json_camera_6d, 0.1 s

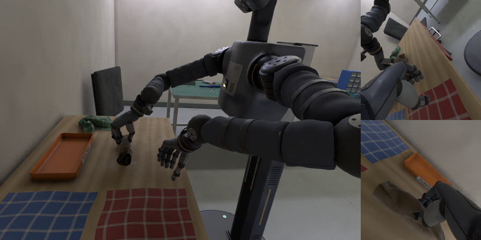R -229 93 845, -9 93 36, -97 0 -26, 8, tips 14 25 124, 22 49 125, 3 47 126, -12 51 120, -28 49 109. L -25 160 687, -34 89 29, 23 38 -89, 44, tips 15 -17 124, 21 -76 125, 4 -76 125, -13 -76 122, -28 -79 109. Base. Camera 1279, 9 -93 -36
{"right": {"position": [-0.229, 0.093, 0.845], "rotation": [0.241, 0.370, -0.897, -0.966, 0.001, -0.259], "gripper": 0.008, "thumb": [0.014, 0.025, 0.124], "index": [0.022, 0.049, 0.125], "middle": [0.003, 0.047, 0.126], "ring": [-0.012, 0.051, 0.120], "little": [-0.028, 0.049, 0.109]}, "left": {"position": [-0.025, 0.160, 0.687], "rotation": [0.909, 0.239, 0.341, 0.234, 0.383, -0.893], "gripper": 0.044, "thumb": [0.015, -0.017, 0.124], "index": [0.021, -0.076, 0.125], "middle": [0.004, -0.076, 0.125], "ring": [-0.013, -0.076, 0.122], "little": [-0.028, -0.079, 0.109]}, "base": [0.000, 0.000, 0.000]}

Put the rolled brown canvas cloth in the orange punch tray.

{"right": {"position": [-0.228, 0.082, 0.841], "rotation": [0.238, 0.390, -0.889, -0.966, 0.005, -0.257], "gripper": 0.000, "thumb": [0.017, 0.051, 0.117], "index": [0.019, 0.035, 0.119], "middle": [0.005, 0.041, 0.122], "ring": [-0.012, 0.051, 0.120], "little": [-0.027, 0.049, 0.109]}, "left": {"position": [-0.025, 0.160, 0.687], "rotation": [0.909, 0.239, 0.341, 0.234, 0.383, -0.894], "gripper": 0.044, "thumb": [0.015, -0.018, 0.124], "index": [0.021, -0.076, 0.125], "middle": [0.004, -0.077, 0.125], "ring": [-0.013, -0.076, 0.122], "little": [-0.028, -0.078, 0.109]}, "base": [0.000, 0.000, 0.000]}
